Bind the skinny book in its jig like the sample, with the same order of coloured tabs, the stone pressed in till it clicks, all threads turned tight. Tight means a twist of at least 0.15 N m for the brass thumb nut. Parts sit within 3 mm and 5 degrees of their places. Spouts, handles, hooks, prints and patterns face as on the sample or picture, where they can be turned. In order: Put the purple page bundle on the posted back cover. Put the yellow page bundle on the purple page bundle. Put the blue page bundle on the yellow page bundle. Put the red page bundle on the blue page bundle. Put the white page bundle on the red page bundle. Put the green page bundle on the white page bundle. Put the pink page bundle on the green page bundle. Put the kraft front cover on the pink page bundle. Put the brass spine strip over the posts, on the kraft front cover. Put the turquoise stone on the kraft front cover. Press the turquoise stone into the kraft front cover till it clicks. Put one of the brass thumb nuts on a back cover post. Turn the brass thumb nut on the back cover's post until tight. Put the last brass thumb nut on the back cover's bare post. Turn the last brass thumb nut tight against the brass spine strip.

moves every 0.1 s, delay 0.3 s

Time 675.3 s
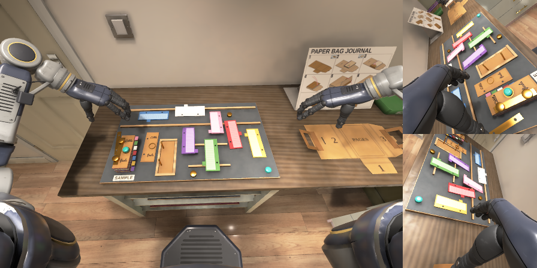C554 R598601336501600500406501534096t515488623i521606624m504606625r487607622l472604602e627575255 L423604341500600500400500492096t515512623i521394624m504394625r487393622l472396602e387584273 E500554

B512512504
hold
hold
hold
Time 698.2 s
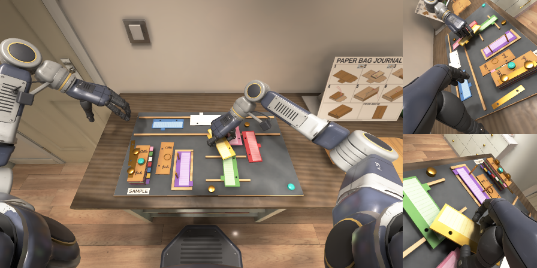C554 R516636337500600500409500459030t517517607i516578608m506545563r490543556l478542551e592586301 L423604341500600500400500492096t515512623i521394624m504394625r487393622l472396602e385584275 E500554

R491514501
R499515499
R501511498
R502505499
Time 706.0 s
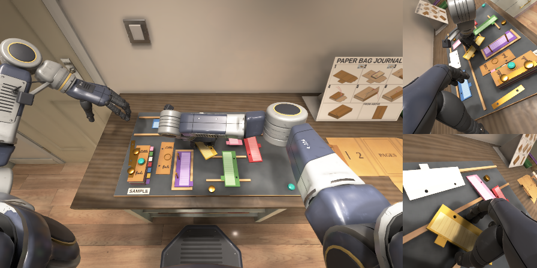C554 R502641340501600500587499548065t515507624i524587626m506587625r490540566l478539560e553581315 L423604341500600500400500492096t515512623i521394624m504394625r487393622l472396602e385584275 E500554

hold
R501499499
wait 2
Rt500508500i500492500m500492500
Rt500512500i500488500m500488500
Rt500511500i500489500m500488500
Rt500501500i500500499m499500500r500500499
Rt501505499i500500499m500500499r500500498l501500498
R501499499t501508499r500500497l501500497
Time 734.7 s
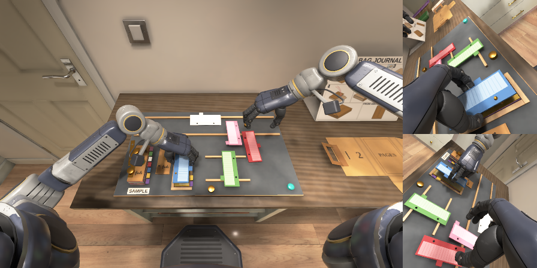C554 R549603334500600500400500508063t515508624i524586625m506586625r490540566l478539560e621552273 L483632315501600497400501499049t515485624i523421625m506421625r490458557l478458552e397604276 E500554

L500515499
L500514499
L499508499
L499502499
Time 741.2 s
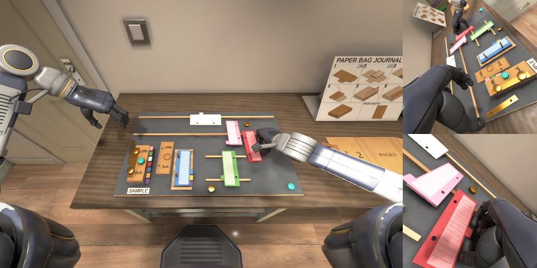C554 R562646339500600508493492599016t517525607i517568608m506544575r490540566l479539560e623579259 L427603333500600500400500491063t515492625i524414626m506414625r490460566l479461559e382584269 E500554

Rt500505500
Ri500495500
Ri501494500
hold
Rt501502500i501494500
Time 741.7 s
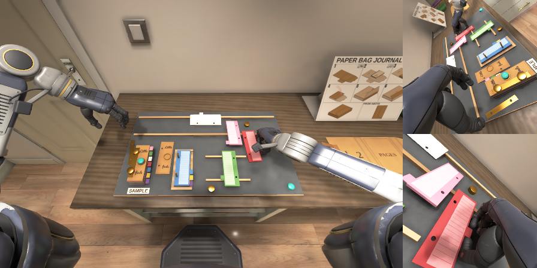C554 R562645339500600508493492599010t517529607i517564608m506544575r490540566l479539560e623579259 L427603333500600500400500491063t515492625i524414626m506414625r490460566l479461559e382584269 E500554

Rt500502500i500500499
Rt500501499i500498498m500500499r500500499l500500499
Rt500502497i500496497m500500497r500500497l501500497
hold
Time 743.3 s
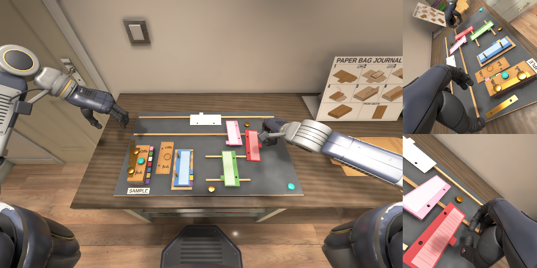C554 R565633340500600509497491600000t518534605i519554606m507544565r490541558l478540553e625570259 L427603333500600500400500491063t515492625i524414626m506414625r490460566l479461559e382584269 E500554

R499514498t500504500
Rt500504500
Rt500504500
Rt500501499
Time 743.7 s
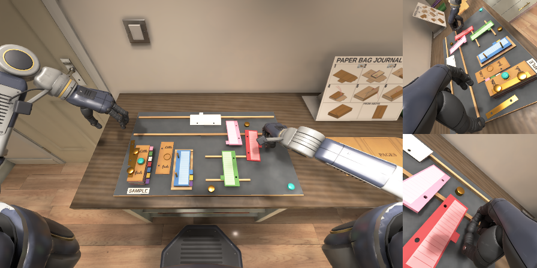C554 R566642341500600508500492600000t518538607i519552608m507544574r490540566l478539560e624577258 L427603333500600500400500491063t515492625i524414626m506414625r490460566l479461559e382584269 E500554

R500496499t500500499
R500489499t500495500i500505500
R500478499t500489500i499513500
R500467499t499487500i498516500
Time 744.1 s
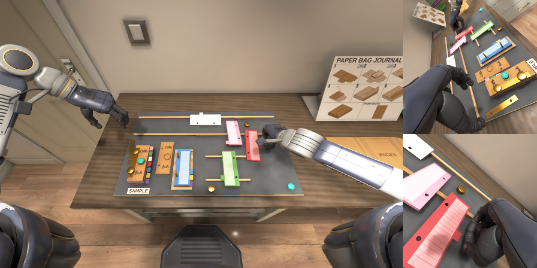C554 R566642341500600509500491600000t518540607i519552608m507544574r490540566l478539560e624577258 L427603333500600500400500491063t515492625i524414626m506414625r490460566l479461559e382584269 E500554

R497466496500502500500e502478506
R492481492500507500500t500495500e500491509
R490500490500508500500e496510509
R493518494500505500500e495520506
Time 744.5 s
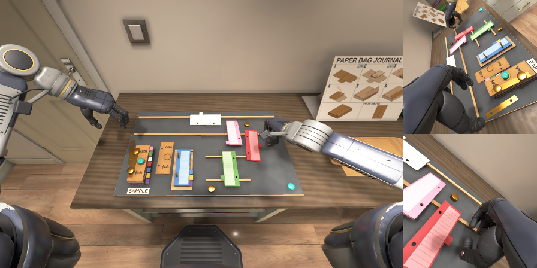C554 R566631341500600509500491600012t517528607i518566608m507544574r490540566l478539560e625571258 L427603333500600500400500491063t515492625i524414626m506414625r490460566l479461559e382584269 E500554

R498528498
R500527499
R501518499
R500508499
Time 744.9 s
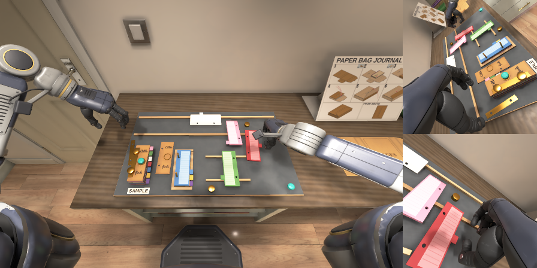C554 R563635338500600509509491599016t517525607i517569608m507544574r490540566l478539560e624575261 L427603333500600500400500491063t515492625i524414626m506414625r490460566l479461559e382583269 E500554

R500502499
hold
hold
R500505499
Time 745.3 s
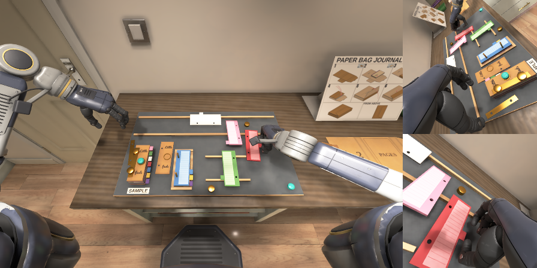C554 R563640338500600509509491599016t517525607i517569608m507544574r490540566l478539560e623579260 L427602333500600500400500491063t515492625i524414626m506414625r490460566l479461559e382583269 E500554

R500510498
R500511499
R501510499
R501506499
hold
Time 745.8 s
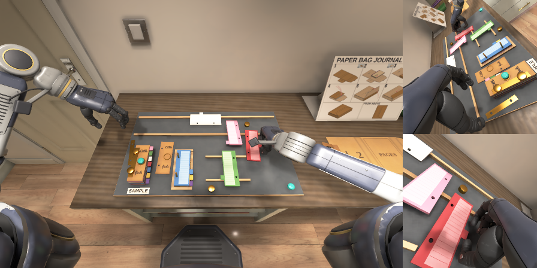C554 R563642338501600509509491599016t517525607i517569608m507544574r490540566l478539560e623580260 L427602333500600500400500491063t515492625i524414626m506414625r490460566l479461559e382583269 E500554

hold
Rt500504500i500495500
Rt500505500i501495500
Ri501495500
R500500499i501495500
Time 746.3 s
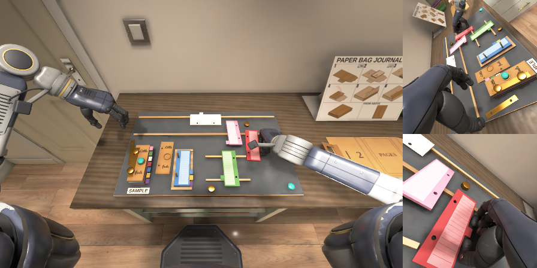C554 R563645338500600509509491599016t517525607i517569608m507544574r490540566l478539560e622582259 L427602333500600500400500491063t515492625i524414626m506414625r490460566l479461559e382583269 E500554

Rt500501500i500495500
Rt500502500i500495500
Rt500503500i500499500
Rt500500499i500498499
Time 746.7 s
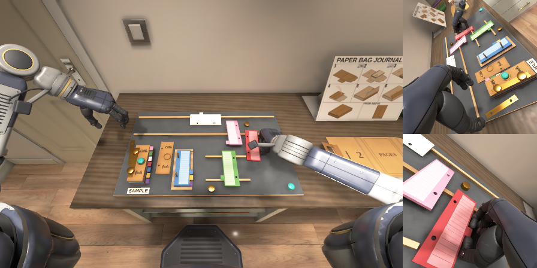C554 R563645338501600509509491599008t517530607i518563608m507544574r490540566l478539560e622582259 L427602333500600500400500491063t515492625i524414626m506414625r490460566l479461559e382583269 E500554

Rt501502498i501496498m500500498r500501498l501500498
Ri501495497m500500497r500500497
Rt500504498i501495498m500500497l501500497
Rm500500497r500500497
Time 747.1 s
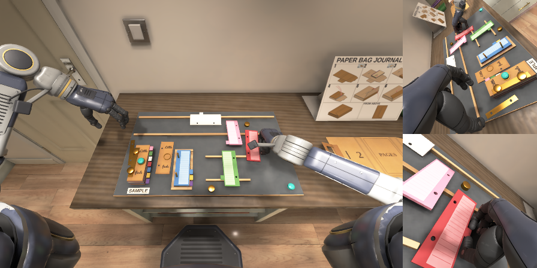C554 R563645338500600509509491599006t517531607i518560609m507544574r490540566l478539560e622582259 L427602333500600500400500491063t515492625i524414626m506414625r490460566l479461559e382583269 E500554

R500498499m500500497r500500497l500500498
R500495499m500500497r500500497l500500498
R500490500e502491504
R500484499m500500497r500501497l500501498e503486505
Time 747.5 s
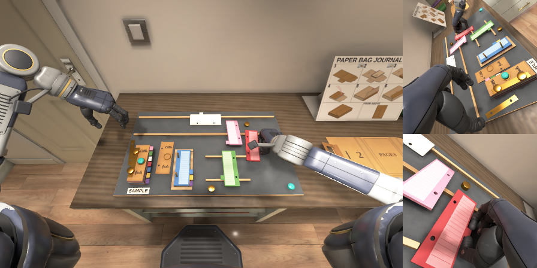C554 R563645338500600509509491599006t518531607i518560609m507544571r490540563l479539557e622582259 L427602333500600500400500491063t515492625i524414626m506414625r490460566l479461559e382583269 E500554

R500478499
R501473499
R502473501500498500500m500500498r499501499l500501498
R507488505500495500500t500503499i500496499
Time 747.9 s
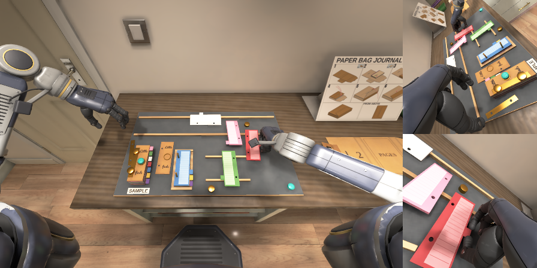C554 R563641338501600509509491599006t518531607i518560609m507544567r491540560l479540554e623579260 L427603333500600500400500491063t515492625i524414626m506414625r490460566l479461559e382584269 E500554

R511505508500492500500r499501499
R508517505500494500500t500503502i500497502m499499510r500499508l500498507
R503522501t500503502i500497501
R500520499t500503501e497512501
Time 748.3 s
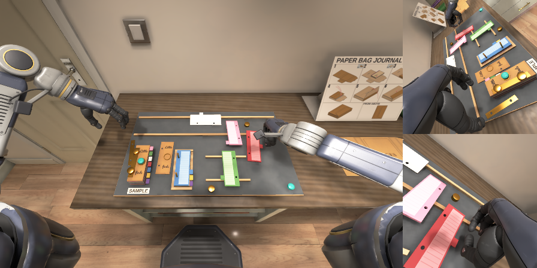C554 R565633340500600509504491600000t518535605i519554606m507544564r490542558l478541552e625572259 L427603333500600500400500491063t515492625i524414626m506414625r490460566l479461559e382584269 E500554

R500510499t500504500
R500503499t500505500i500499500l501500501
Rm500501500
R500499499t500502498i500497498m500501499r500500499l501500499 Lt500501500i500499500m500499500
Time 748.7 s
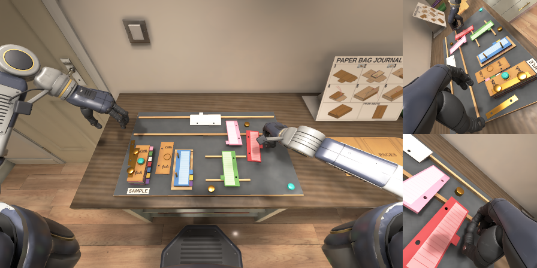C554 R566641341500600508500492600000t518538606i519552608m506543574r490540566l478539559e624575258 L427603333500600500400500491063t515492625i524414626m506414625r490460566l479461559e382584269 E500554

R500492499i501496498m500500498r500500497l500500498 L507501499
R500483499m500500497l500500497 L516502500500501500500
R501471499m500500497r500500497 L530504502501502500500
R502460499500498500500m500500497r500501498l500501498e505467501 L543507503501502500500e509505516
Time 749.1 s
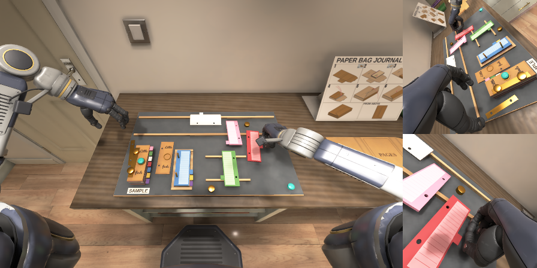C554 R566641341500600508500492600000t517541607i519552608m506543573r490540565l479539559e624575258 L427603333500600500400500491064t515492625i524414626m506414625r490460566l479461559e382584269 E500554

R510456496499492499500m500501498r500501498e506452491 L551508503501502500500e512504521
R519457493499484499500l500501499e505440478 L553508503501502500500e514504523
R524461492499480499500m500500499e501441471 L549508503501502499500e515504523
R525468493499479499500e497457472 L540506502501502499500e513503519
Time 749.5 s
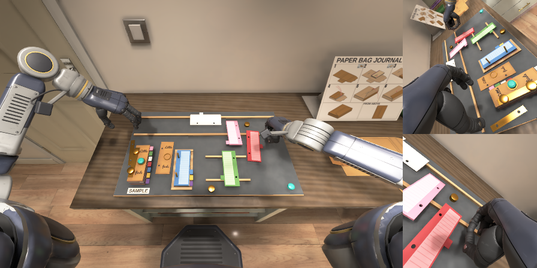C554 R567630341500600509499491600000t517540606i520551608m506543570r490541562l479539556e626567258 L439605335500600500400500493064t515493625i524414626m506413625r490460566l479461559e384585273 E500554

R524475493499480499500i500498499e499484474 L533505502501502500500
R523477494499480499500e503512477 L530505502501501500500
R526476492498476499500 L534506502501501500500
R531471490498471499500 L542507503502502500500
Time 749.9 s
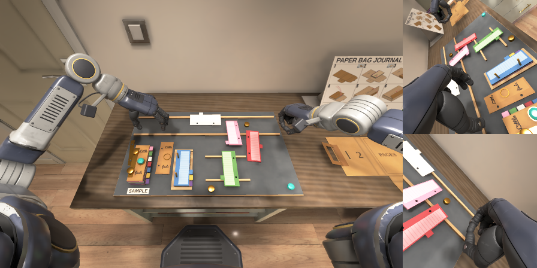C554 R576613338500600506472494596000t517540606i520551608m506544568r490541561l478540555e626544247 L460608336500600501400500497064t515493625i524413626m506413625r490460566l479461559e390587283 E500554

R536466489498468499500i501499499 L548508503502502499500
R540462487498464499500e501505515 L553509504501502499500e528498527
R542459486497461499500e499493527 L557509504501503500500e533495530
R542459487497461499500e497486536 L559509505502503500500e538496529
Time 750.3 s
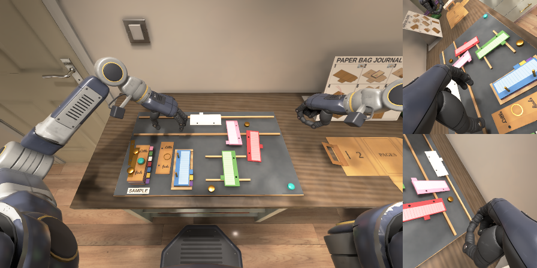C554 R588602335500600505441496581000t517540606i519551608m506544568r490541561l478540555e627551239 L475611338499600503400500499064t515493625i524413626m506413625r490460566l479461559e397587291 E500554

R539462488498464499500e495483540 L559509505502503499500e542497526
R529471490498472499500e494484534 L559509504e544496523
R518481493498481499500e494487526 L559510504502502500500e547495521
R508490496498491498500e496493516 L559510504502503500500e551494518
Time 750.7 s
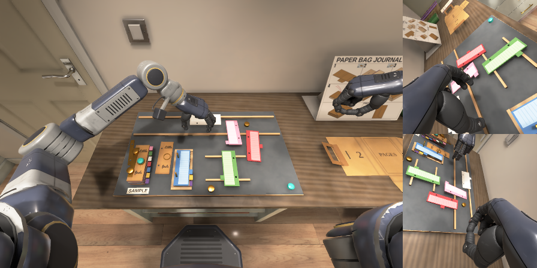C554 R606585330499600502408498538000t517540606i520551608m506544568r490541561l478540555e627550248 L500615340500600504400500503064t515493625i524413626m506413625r490460566l479461559e411586303 E500554

Re498497508 L559509504502503499500e553495513
R499499498499500499500 L559509505502503499500e554495508
L556512505e555494504
L545520503502502499500e546500499
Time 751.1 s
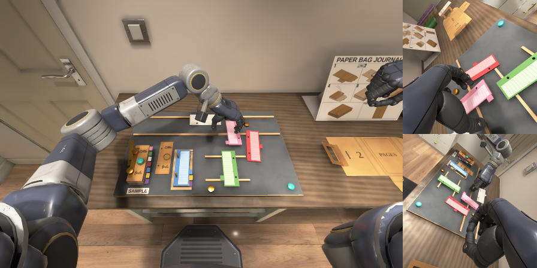C554 R615576327499600501400499509000t517540606i520551608m506544568r490541561l478540555e625545257 L526620342499600506400499507064t515493625i524413626m506413625r490460566l479461559e432583312 E500554

R499500499500500500500 L532527502e535506495
L516527502
L504521501
L499512500
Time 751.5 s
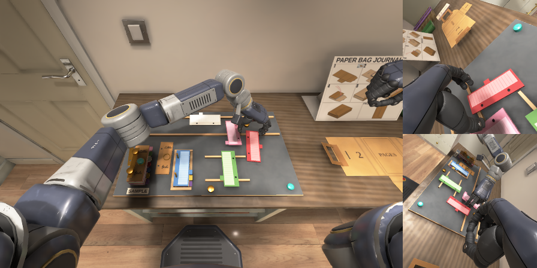C554 R615576327500600500400500509000t517540606i520551608m506544568r490541561l478540555e624545258 L550626344500600507401499511064t515493625i524413626m506413625r490460566l479461559e454582314 E500554

hold
hold
hold
hold
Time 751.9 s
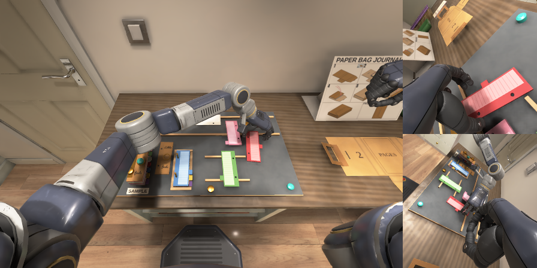C554 R615576327500600500400500509000t517540606i520551608m506544568r490541561l478540555e625545258 L555636345501600508401500511064t515493625i524413626m506413625r490460566l479461559e460585312 E500554

R498499498
R497499498 L497498499
hold
hold
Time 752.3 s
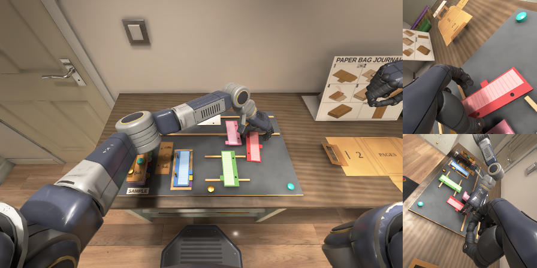C554 R615576327500600500400500509000t517540606i520551608m506544568r490541561l478540555e625545258 L555636345501600508401500511064t515493625i524413626m506413625r490460566l479461559e459585312 E500554

hold
L499505498
L499510498500501500500
L499512498
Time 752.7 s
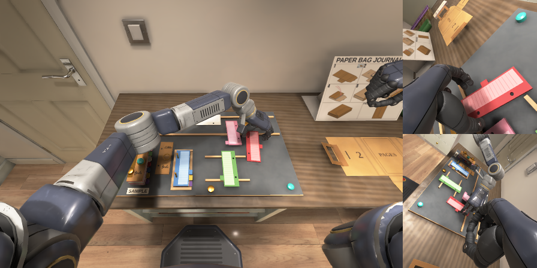C554 R615576327500600500400500509000t517540606i520551608m506544568r490541561l478540555e625545257 L555636345501600508401500511064t515493625i524413626m506413625r490460566l479461559e459585312 E500554

L499511499500500500500
L499507499
Ri500498499
hold
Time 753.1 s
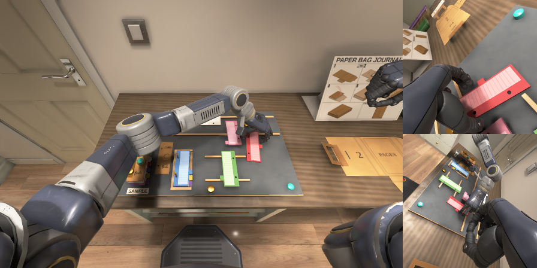C554 R615576327500600500400500509000t517540606i520551608m506544568r490541561l478540555e625545257 L554639345501600508401500512064t515493625i524413626m506413625r490460566l479461559e459587311 E500554

hold
Lt500493500i500507500m500508500
Lt500489500i500511500m500512500
Li500511500m500512500
Lt500497500i500505500m500505500
Li500501499m500501499
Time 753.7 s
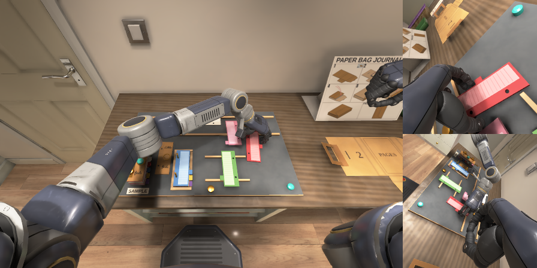C554 R615576327500600500400500509000t517540606i520551608m506544568r490541561l478540555e625545257 L555641345501600508401500512062t515492625i524415626m506415625r490460566l479461559e460588311 E500554

Lt500492499i500502499m500502499r500500497l500499498
Ll500500497
Lt500491499i500504500m500504499r500500497
L499495499i499505500m500505499r500500497l501500498
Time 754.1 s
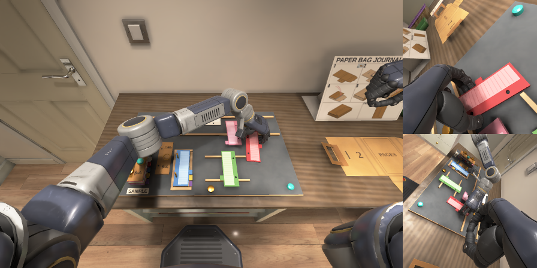C554 R615576327500600500400500509000t517540606i520551608m506544568r490541561l478540555e625545257 L555641345501600508401500512050t515488625i524422626m506422626r490460566l479461559e460588311 E500554

L499490499t501492499r500500497l501499498
L499483499r500500497l501499498
L499477499
L495471497r500500497l500500498e495485507
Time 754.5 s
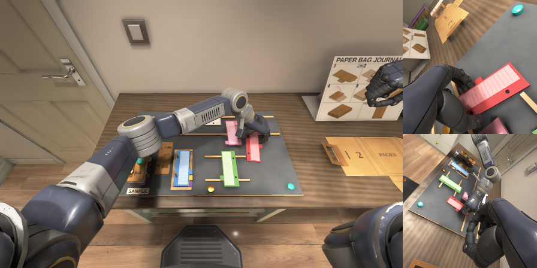C554 R615576327500600500400500509000t517540606i520551608m506544568r490541561l478540555e625545257 L555641345501600508401500512049t515486625i524422625m506422625r490460563l479461556e460588311 E500554

L489466495
L476471491499499500500
L461484486498498500500r499499499l500499499
L450495483498497500500e452509497
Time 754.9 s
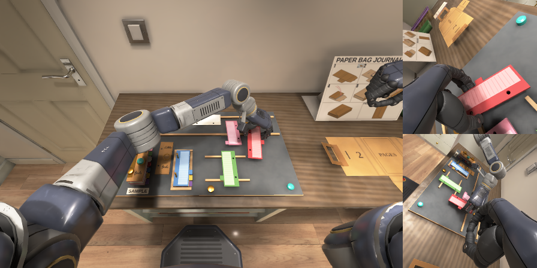C554 R615576327500600500400500509000t517540606i520551608m506544568r490541561l478540555e625545257 L554631344501600508401500512049t515487624i523422626m507422625r490460560l479460554e458584313 E500554

L447499482498498500500e450511492
L447500482498498500500r500499499l500499499e452512487
L448500481498498501500e454512483
L448500481497498501500e455511480
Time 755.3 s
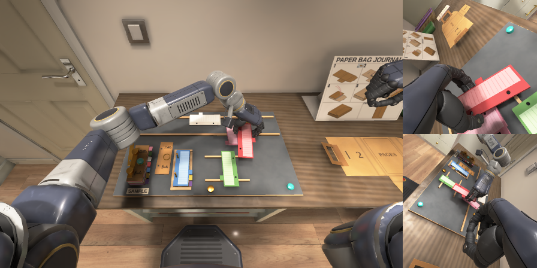C554 R615576327500600500400500509000t517540606i520551608m506544568r490541561l478540555e625545257 L539623340501600507400500509049t515487624i523422626m507422625r490459558l479459552e442584314 E500554

L447500482497498500500e456510476
L447500482498497500500e457509472
L447500481498497501500
L448501482498498501500
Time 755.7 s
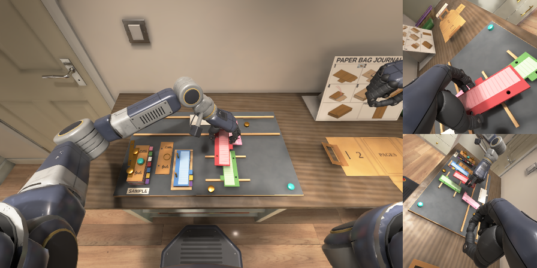C554 R615576327500600500400500509000t517540606i520551608m506544568r490541561l478540555e625545257 L517623332500600504400500506049t515487624i523422626m507422625r490458557l478458551e421589306 E500554

L451502483498499500500
L461505486498499500500
L475509491e486505479
Rt501501499 L488510495e493502489
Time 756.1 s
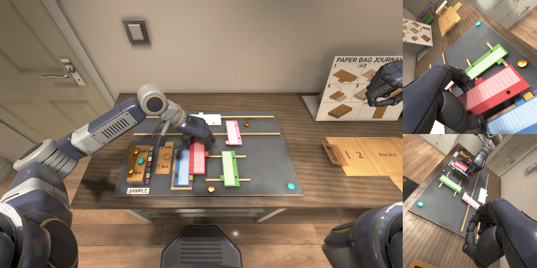C554 R615576327500600500400500509000t517540606i520551608m506544568r490541561l478540555e625545258 L494623325500600502400500501049t515487624i523422626m507422625r490458557l478458551e403593292 E500554

Rt500501499
hold
hold
hold
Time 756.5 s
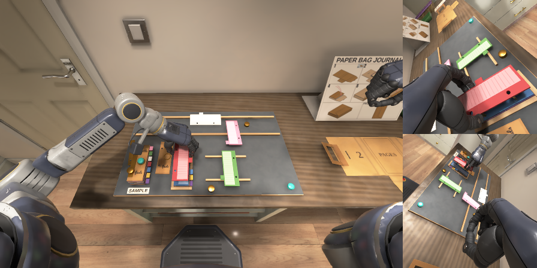C554 R615576327500600500400500509000t517540606i520551608m506544568r490541561l478540555e625545258 L483626321500600500400500500049t515487624i523422626m507422625r490458557l478458551e396596282 E500554

L499502500497500500500
L499505500495500500500
L500506500494500500500
L500505500495500499500
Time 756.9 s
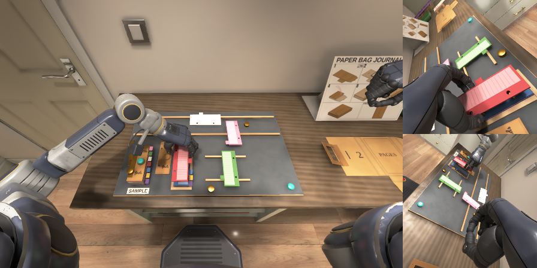C554 R615576327500600500400500509000t517539606i520551608m506544568r490541561l478540555e625546258 L483627321500600500400500500049t515487624i523422626m506422625r490458557l478458551e396597282 E500554

L499503500497500499500
L499502499
L499502499
L499503499t499492499i500504499r500499499
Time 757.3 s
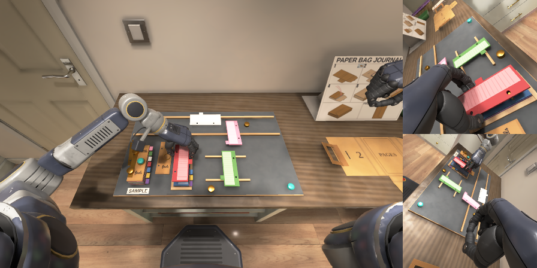C554 R615576327500600500400500509000t517539606i520551608m506544568r490541561l478540555e625545258 L483629321500600492400500500049t515487624i523422626m507422625r490458557l478458551e397597283 E500554

hold
hold
Rt501502499
hold
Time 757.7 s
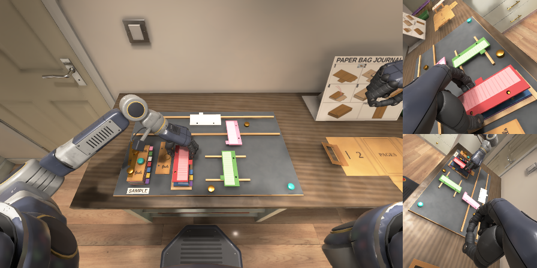C554 R615576327500600500400500509000t517539606i520551608m506544568r490541561l478540555e625545258 L483630321501600491400501500049t515487624i523422626m507422625r490458557l478458551e397598283 E500554

hold
L499501499501500500500
L500502498502500501500
L500502498
L499502499
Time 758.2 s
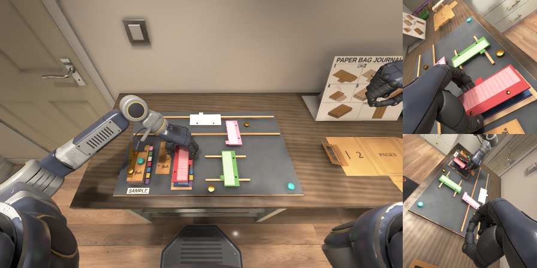C554 R615576327500600500400500509000t518539606i520551608m506544568r490541561l478540555e625545258 L483631321501600491400501500049t515487624i524422625m507422625r490458556l478458551e397598283 E500554

L499503499t501491499i500504500
L499504499
L499507499
L499510499
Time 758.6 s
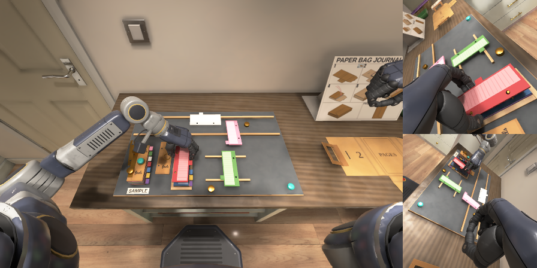C554 R615576327500600500400500509000t518539606i520551608m506544568r490541561l478540555e625545258 L483632321500600493400500500049t515487624i524422625m507422625r490458556l478458551e397598282 E500554

L499512499
Ri500498499 L499511499
L499507498
hold
